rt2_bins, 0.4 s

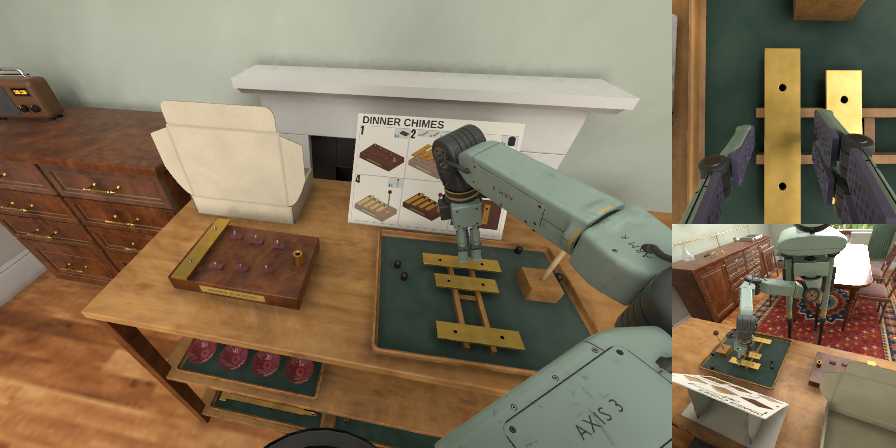R 649 -368 76, -10 -32 -94, -96 28 1, 46. Base. Camera 240 -12 534, 75 -10 -65, -13 -99 0

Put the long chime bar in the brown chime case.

0 128 126 123 128 127 128 158 128 128 128
